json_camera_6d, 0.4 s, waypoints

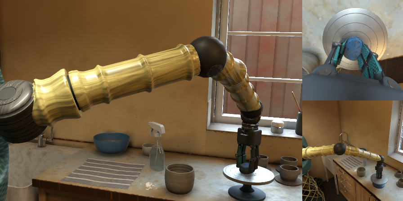R 387 257 1397, -3 99 16, 67 14 -73, 43. Camera 609, 2 -99 -17
{"arm": {"position": [0.387, 0.257, 1.397], "rotation": [0.742, -0.091, 0.665, 0.670, 0.139, -0.729], "gripper": 0.043}}

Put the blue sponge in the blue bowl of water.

{"arm": {"position": [0.417, 0.261, 1.399], "rotation": [0.743, -0.087, 0.664, 0.669, 0.139, -0.730], "gripper": 0.042}}
